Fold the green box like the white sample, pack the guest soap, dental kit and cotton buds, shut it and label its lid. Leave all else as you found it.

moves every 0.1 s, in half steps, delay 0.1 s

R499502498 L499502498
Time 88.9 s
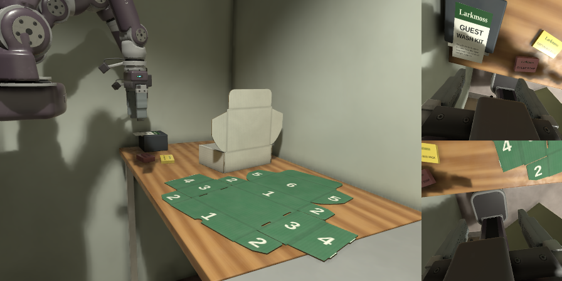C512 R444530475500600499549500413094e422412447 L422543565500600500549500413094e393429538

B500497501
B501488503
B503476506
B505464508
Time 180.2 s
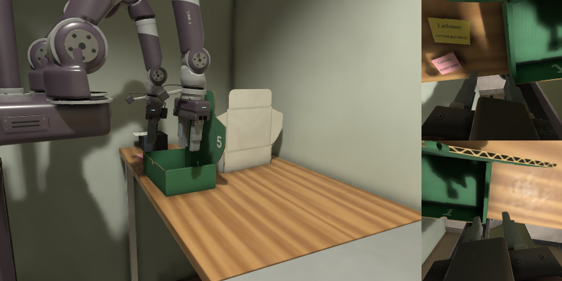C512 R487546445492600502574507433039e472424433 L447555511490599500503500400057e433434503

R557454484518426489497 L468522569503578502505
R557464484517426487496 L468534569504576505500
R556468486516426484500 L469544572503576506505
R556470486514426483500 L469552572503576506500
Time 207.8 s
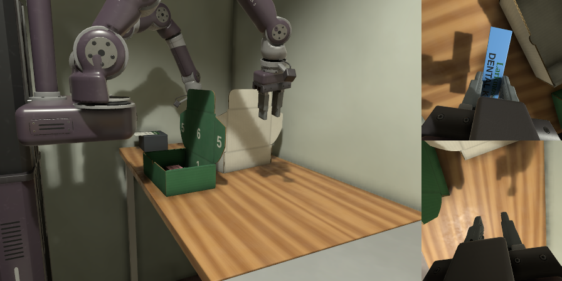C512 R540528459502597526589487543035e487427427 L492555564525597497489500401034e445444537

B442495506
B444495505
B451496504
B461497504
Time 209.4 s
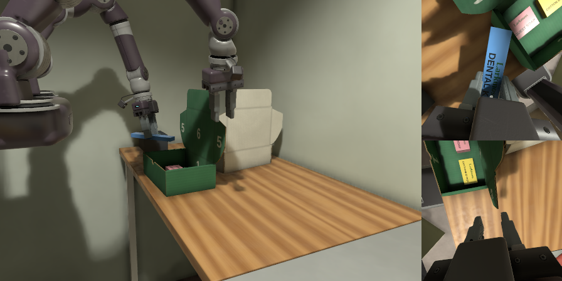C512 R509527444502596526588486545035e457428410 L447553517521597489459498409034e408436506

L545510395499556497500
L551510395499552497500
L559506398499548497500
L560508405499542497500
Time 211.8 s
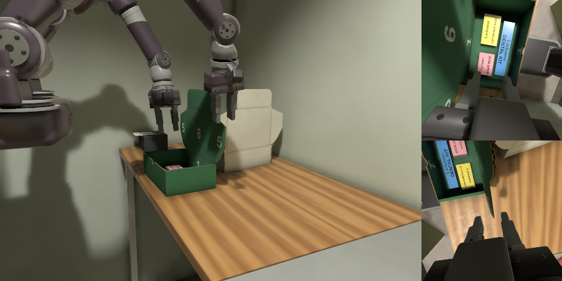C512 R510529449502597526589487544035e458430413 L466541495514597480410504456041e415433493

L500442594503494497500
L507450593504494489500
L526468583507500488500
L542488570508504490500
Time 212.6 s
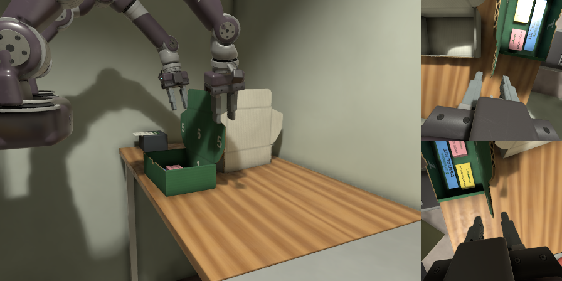C512 R510529449502597526589487544035e458430413 L472527524521597485411513456033e411432504

hold
hold
R502514505500500500497 L503514497
R505524510500500500496 L506526496500500500497
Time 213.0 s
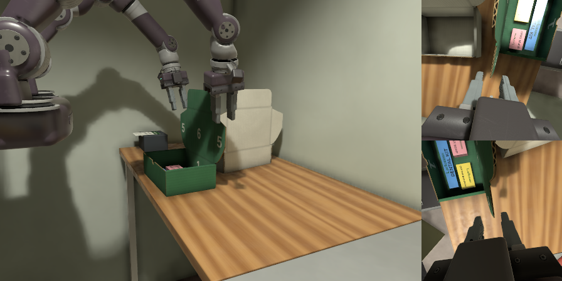C512 R510529448502597526589487544035e458430413 L472527524522597486411514456033e411432504

R504530512 L508532497
R503532510501500498497 L506530496501500498497
R501532509 L505530493
R497528507500504500497 L501528492498494499497
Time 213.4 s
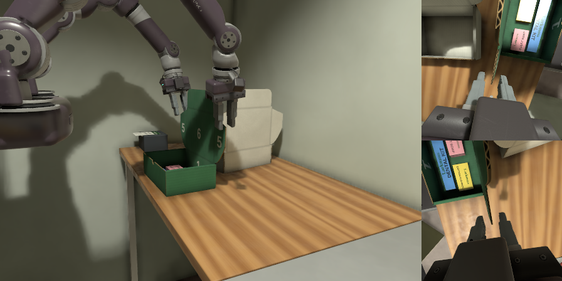C512 R511535451502597526589487544028e461434415 L474533523522597486411514456027e414435505

R485518501502526507500 L492518488493472502500
R472508494504550512497 L479508483488450504497
R465500491505560515500 L473500477485440505500
R464500493506562517497 L473498475483440506497
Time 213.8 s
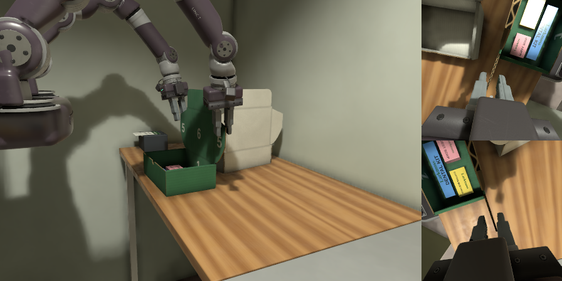C512 R508539451502596527596490527022e461434416 L473537521524596486421510439021e414436504

R468502498509560521500 L480500475480440507500
R471502504511560521497 L484502475476440506497
R469502507511560521500 L487502472475440503500
R466502510513560522497 L489502468475440503497
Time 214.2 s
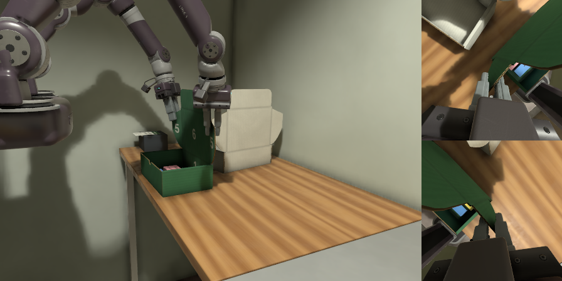C512 R502539451502595531598504482017e458431414 L468536516526595483456496410016e411433502

R467504513512558524500 L491504467474442505500
R468506516513558527497 L494506466473442504497
R471506521515558527500 L497506464471442504500
R472510521515558527500e500498504 L498508467470442506500
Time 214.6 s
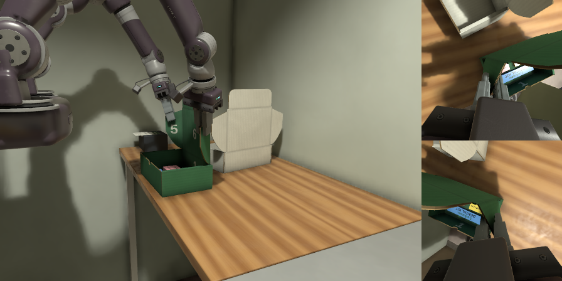C512 R495538453502592538579522443013e455430414 L467536509533592479498478402012e409431501

R472512521514556529500e502500505 L500510468467442507500
R476512518513550527513e502504505 L501512470470448506513
R488510504505518510500e502506501 L495510490488482504500
R506500490497480492521e502500494 L496500511507520498520
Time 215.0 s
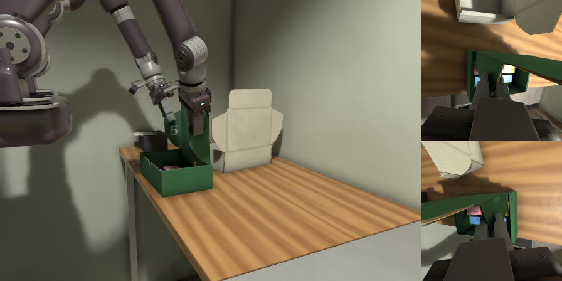C512 R490539457503588547545540420026e454429414 L467537502540588475537459417026e408430499

R514482480492460482500e498488489 L493482523519540495500e496498505
R519468478490458481497 L493468529521542495497
R532458478494476493500 L504458540508524501500
R550458481498498510497 L517458551493500508497
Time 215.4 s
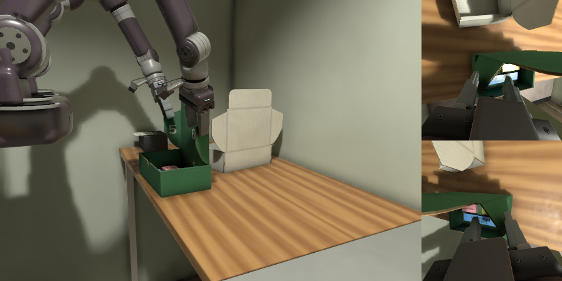C512 R492536454502590543564532430044e454427413 L466534506536590476517468407043e407429500

R563472486499520525500 L529472558479480515500
R566492491500532532497 L531494557474468518497
R547526490500528528500 L519528544479472515500
R524550488500518517497 L503550525487484510497
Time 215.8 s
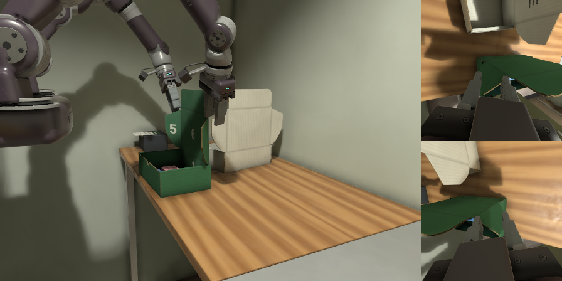C512 R505529451493590543552540425038e460430410 L471527518530590468530459414037e410432507

R508540490 L496538509494492504500
R500516496500502500497 L497516503500496500497
hold
R496502500501500498497 L499502497501500498497
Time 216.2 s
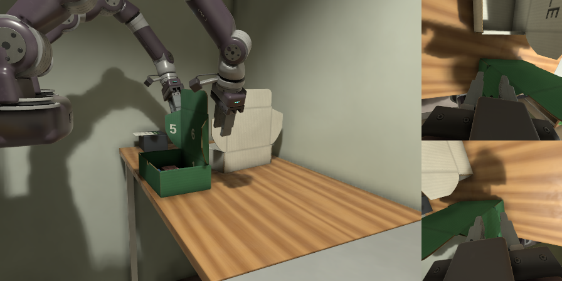C512 R508536449489589543543544421032e466436410 L471534522529589465539456419031e413437512

R498502499
R498502499500500500497 L498500499500500500497
R498500499
R498500499500500500497 L498500499500500500497
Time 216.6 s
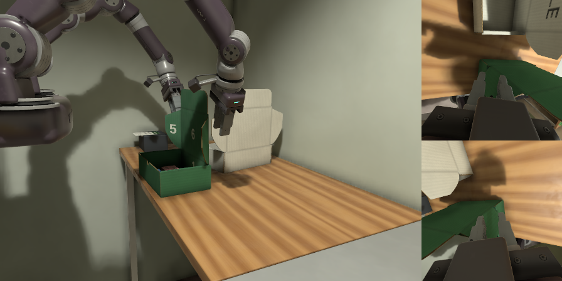C512 R508536449490589544543544421026e466436410 L471534522529589465539456419025e413437512

L498502499
R498502499500500500497 L498502499500500500497
hold
R498500499500500500497 L498502499500500500497
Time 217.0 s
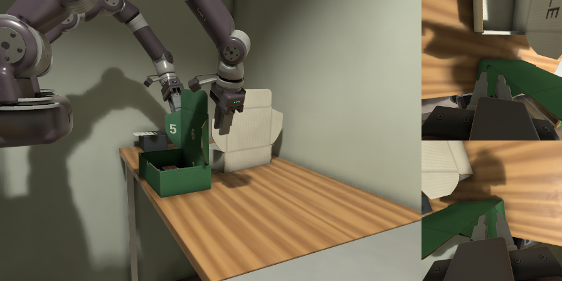C512 R508536449490589544543544421020e466436410 L471534522529589465539456419019e413437512

R498500499500500500487 L496502499500500500488
R485502494 L483500489
R468502490500498500500 L467500479
R463500503 L476500469
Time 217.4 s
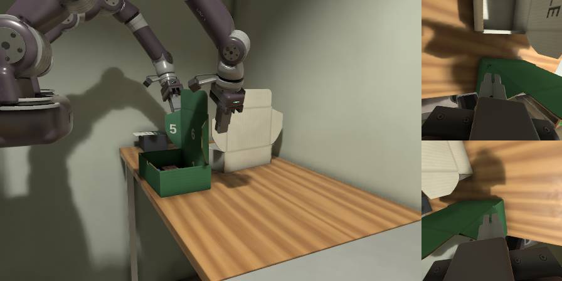C512 R507536449489589543543544421003e466435410 L470534521529589465539456419004e412437512

R470500523 L499500463
R473504541 L519502456
R473504547 L526502450500498500500
R478500534 L517502462
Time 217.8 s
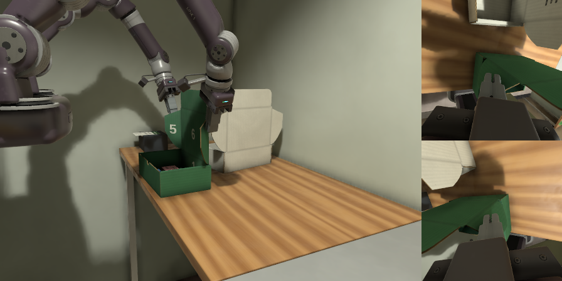C512 R501536453489590543543543421003e463433412 L469534514529589466539456419004e412434508

R490500515
hold
hold
R478506496503500499500 L484506487501502498500
